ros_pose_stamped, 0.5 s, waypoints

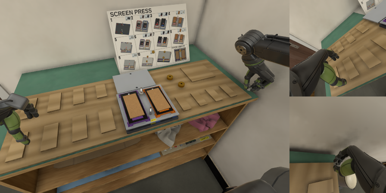R 382 -607 50, 0 1 -100, -50 -87 -1, 6, tips 15 35 124, 24 57 125, 6 56 125, -10 43 56, -22 42 51. L 420 220 106, 0 0 -100, -100 0 0, 76, tips 15 -1 124, 24 -92 125, 7 -92 125, -10 -40 66, -22 -39 59. Base. Head -19 46. Camera 97 -27 465, 66 -22 -72, -32 -95 0
right_pose: {position: {x: 0.3818, y: -0.6074, z: 0.0501}, orientation: {x: -0.966, y: 0.257, z: 0.002, w: 0.004}}
right_gripper: {position: 0.0064}
right_thumb: {thumb_x: 0.0147, thumb_y: 0.0351, thumb_z: 0.1239}
right_index: {index_x: 0.0236, index_y: 0.0571, index_z: 0.1254}
right_middle: {middle_x: 0.0062, middle_y: 0.0558, middle_z: 0.1253}
right_ring: {ring_x: -0.0100, ring_y: 0.0427, ring_z: 0.0558}
right_little: {little_x: -0.0219, little_y: 0.0422, little_z: 0.0509}
left_pose: {position: {x: 0.4200, y: 0.2204, z: 0.1057}, orientation: {x: -0.708, y: 0.707, z: 0.001, w: 0.002}}
left_gripper: {position: 0.0764}
left_thumb: {thumb_x: 0.0152, thumb_y: -0.0010, thumb_z: 0.1244}
left_index: {index_x: 0.0239, index_y: -0.0923, index_z: 0.1254}
left_middle: {middle_x: 0.0065, middle_y: -0.0924, middle_z: 0.1255}
left_ring: {ring_x: -0.0098, ring_y: -0.0400, ring_z: 0.0658}
left_little: {little_x: -0.0215, little_y: -0.0393, little_z: 0.0593}
base: {forward: 0.0000, left: 0.0000, turn_left: 0.000}
head: {pan: -0.330, tilt: 0.801}

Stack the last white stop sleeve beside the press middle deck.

right_pose: {position: {x: 0.3828, y: -0.5651, z: 0.1071}, orientation: {x: -0.986, y: 0.165, z: 0.001, w: 0.002}}
right_gripper: {position: 0.0000}
right_thumb: {thumb_x: 0.0146, thumb_y: 0.0485, thumb_z: 0.1198}
right_index: {index_x: 0.0227, index_y: 0.0498, index_z: 0.1231}
right_middle: {middle_x: 0.0053, middle_y: 0.0488, middle_z: 0.1218}
right_ring: {ring_x: -0.0100, ring_y: 0.0435, ring_z: 0.0558}
right_little: {little_x: -0.0213, little_y: 0.0413, little_z: 0.0516}
left_pose: {position: {x: 0.4197, y: 0.2203, z: 0.1057}, orientation: {x: -0.708, y: 0.707, z: 0.001, w: 0.001}}
left_gripper: {position: 0.0761}
left_thumb: {thumb_x: 0.0153, thumb_y: -0.0010, thumb_z: 0.1244}
left_index: {index_x: 0.0239, index_y: -0.0922, index_z: 0.1254}
left_middle: {middle_x: 0.0066, middle_y: -0.0922, middle_z: 0.1254}
left_ring: {ring_x: -0.0098, ring_y: -0.0401, ring_z: 0.0654}
left_little: {little_x: -0.0214, little_y: -0.0392, little_z: 0.0593}
base: {forward: 0.0000, left: -0.0002, turn_left: 0.000}
